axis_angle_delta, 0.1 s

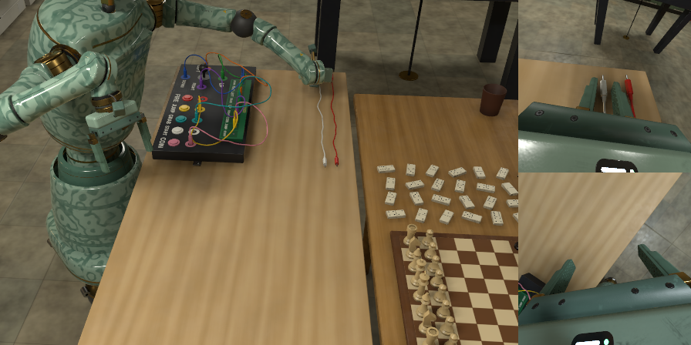R 489 -444 992, 32 -13 -94, -38 -92 -1, 110. L 643 503 775, -16 85 -50, 98 19 0, 25. Base. Camera 1235 -1400 1840, -31 73 -60, 92 40 1

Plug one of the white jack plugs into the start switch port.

right position: 0.0 0.0 0.0
left position: 0.0 0.0 0.0; rotation: -0.62 -0.78 -0.01 0.2
base: 0.0 0.0 0.0
